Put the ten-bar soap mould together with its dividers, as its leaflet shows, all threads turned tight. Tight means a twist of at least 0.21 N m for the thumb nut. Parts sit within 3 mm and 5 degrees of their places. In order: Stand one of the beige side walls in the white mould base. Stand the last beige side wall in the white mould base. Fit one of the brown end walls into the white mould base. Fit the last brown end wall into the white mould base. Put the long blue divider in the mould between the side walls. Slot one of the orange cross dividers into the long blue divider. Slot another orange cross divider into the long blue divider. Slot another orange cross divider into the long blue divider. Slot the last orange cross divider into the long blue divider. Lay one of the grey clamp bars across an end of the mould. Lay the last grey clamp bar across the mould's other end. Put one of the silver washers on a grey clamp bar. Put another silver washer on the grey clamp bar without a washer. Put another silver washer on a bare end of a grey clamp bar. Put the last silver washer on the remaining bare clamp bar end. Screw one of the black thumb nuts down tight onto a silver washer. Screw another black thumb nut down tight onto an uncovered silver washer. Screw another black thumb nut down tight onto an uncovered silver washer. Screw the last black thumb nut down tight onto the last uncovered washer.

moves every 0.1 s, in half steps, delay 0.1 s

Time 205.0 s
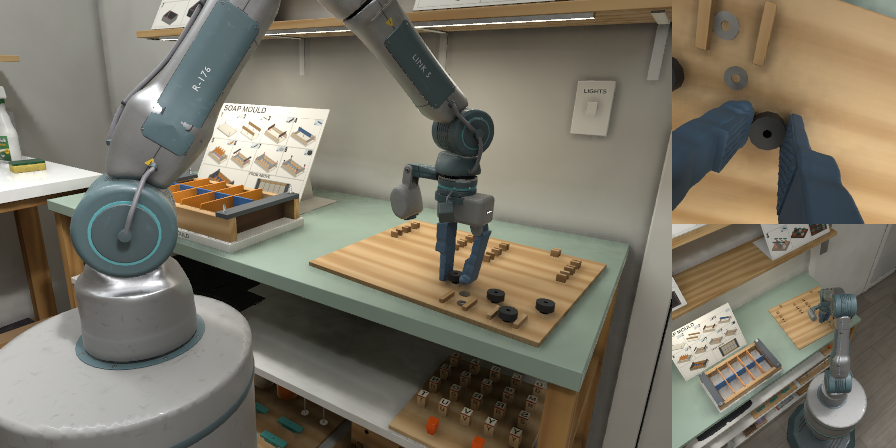C517 R551582443500600501426500567026e480458417

R515470537
R522496551500500500500
R520514549
R513528532
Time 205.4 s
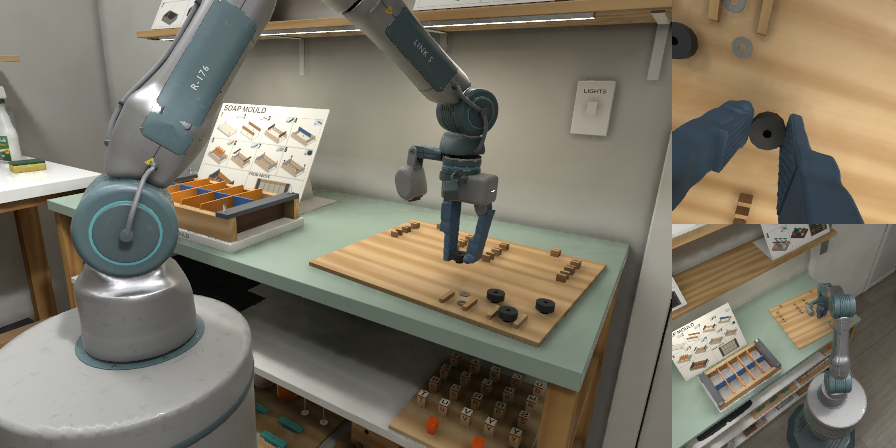C517 R554577449500600500426500567026e481459420

R504534513
R497528500
R497516497
hold
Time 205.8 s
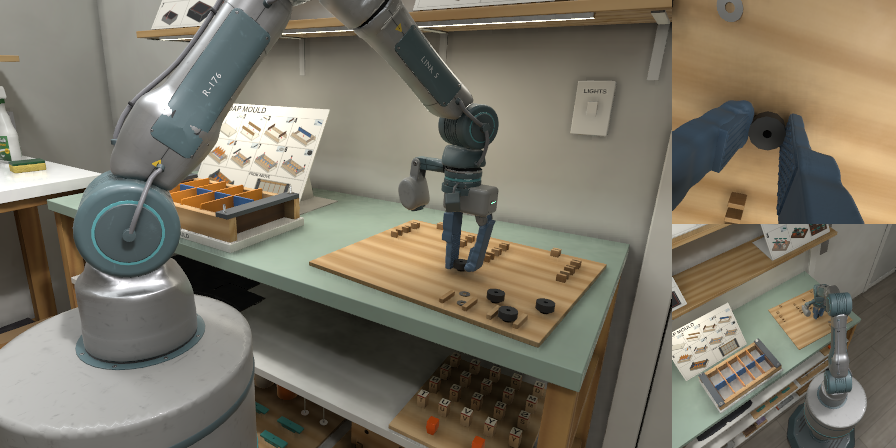C517 R556584453500600501426500567026e486463423

R497500500
hold
hold
R497498497500500500510
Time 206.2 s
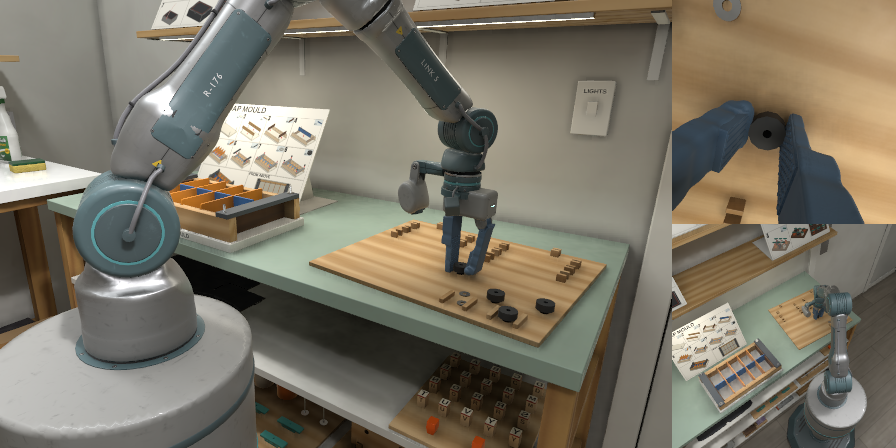C517 R556585453500600501426500567026e486463423

R497498497500500500509
hold
R497496500
R497492500
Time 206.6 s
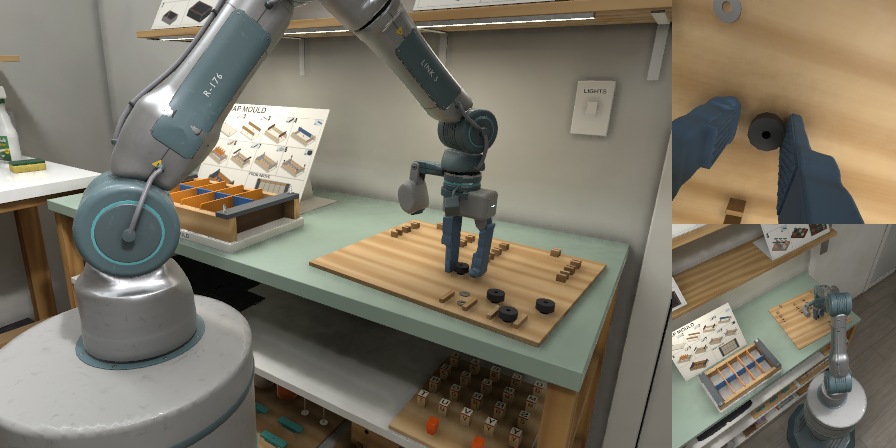C517 R556585453500600501426500567035e486463423

R496472501
R496452501500504500500
R497454494500522500500
R499472487500544500497
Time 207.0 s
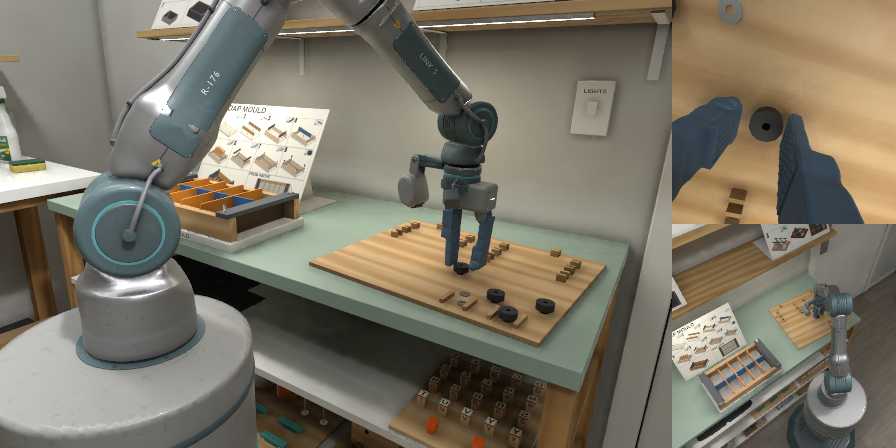C517 R556580454500600501427500568035e484461423

R500490480500566500500
R500498477502580501500
R500500474502594501500
R502500470502602501500
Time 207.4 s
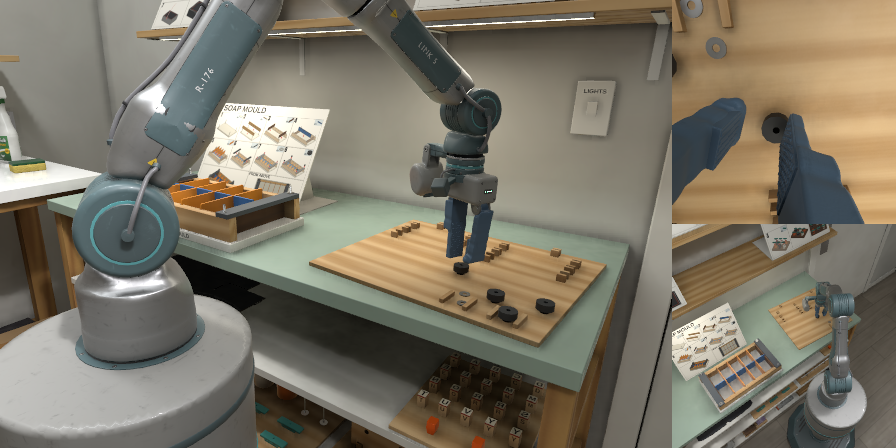C517 R556577450500600501468499595032e482460420

R501500469502606499500
R501500470502606498496
R502500469502606498500
R502500470500606500500
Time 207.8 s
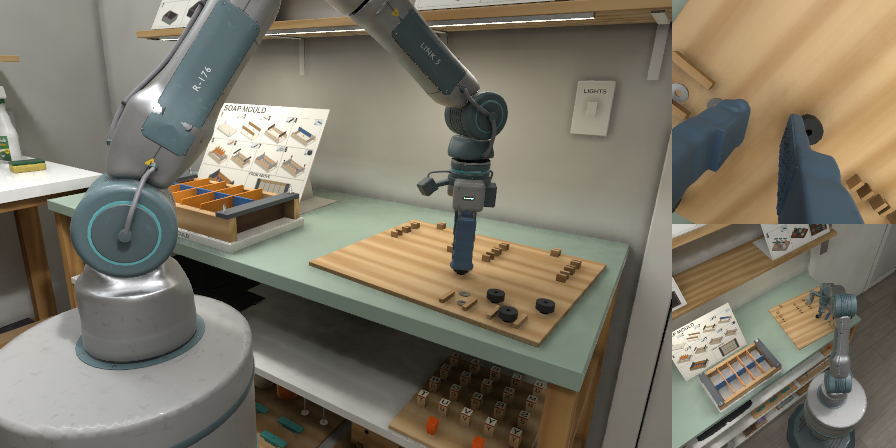C517 R557578444501600502542497591028e482459417

R501500469502606499500
R501500470500608497500
R501500470500608497500
R502502470499606497496
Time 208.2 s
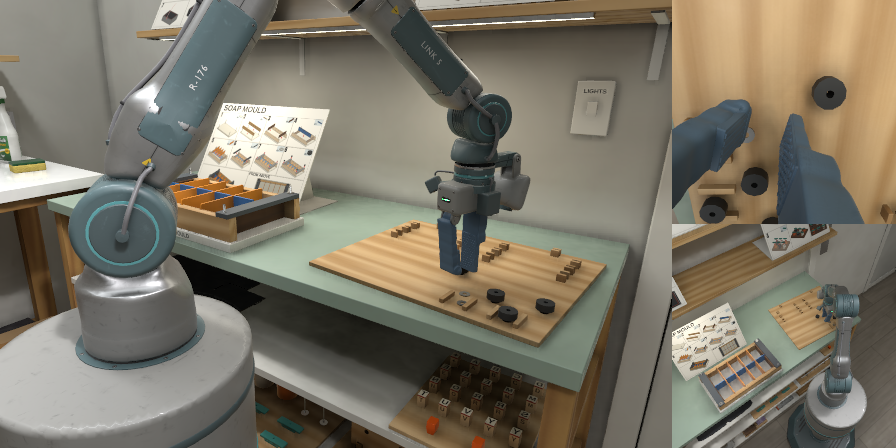C517 R557578438504600502593496537028e481458415

R501502469499602498500
R501500470498598498495
R500498476500584498500
R499500482500568498500
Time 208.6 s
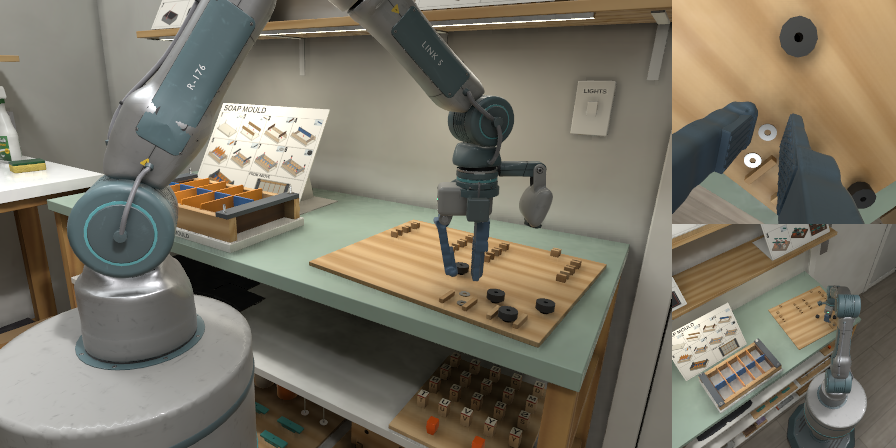C517 R558579432505600498594495467023e482458413

R499502487499544498500
R498504492499526498500
hold
R498500497
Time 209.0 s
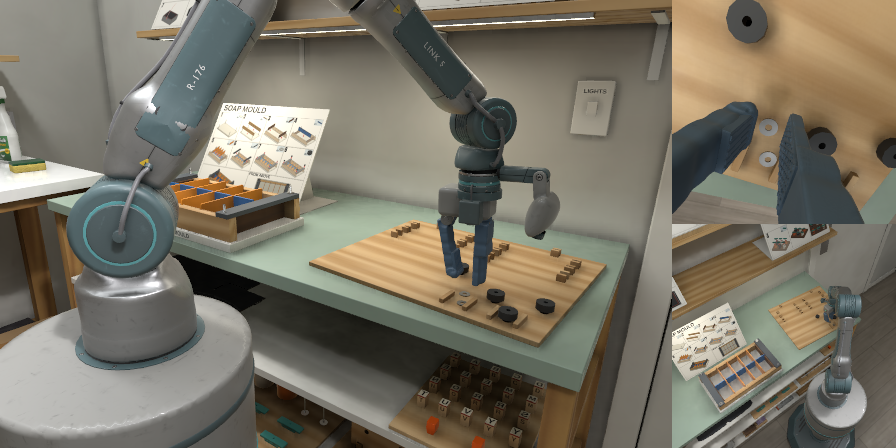C517 R558580430505600497581494442023e482458413

hold
hold
R497512500500500500500
R497526500
R497526500
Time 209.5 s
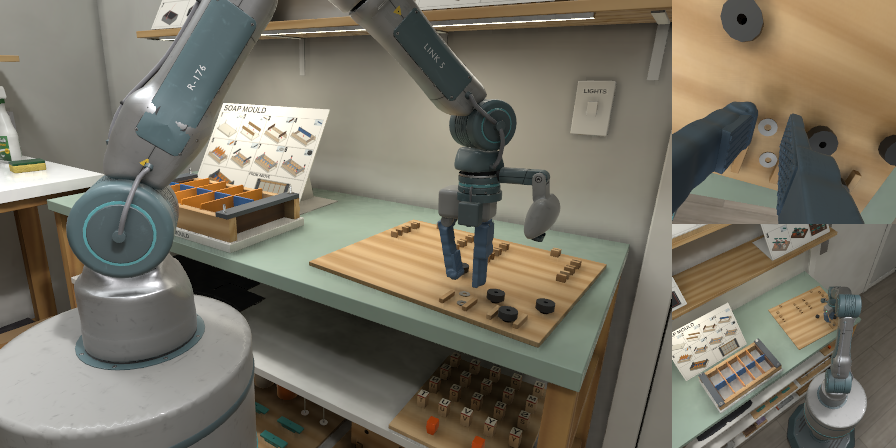C517 R558582429505600497581494442023e484459413

R493512500
R488502504
R483498510
R476498515
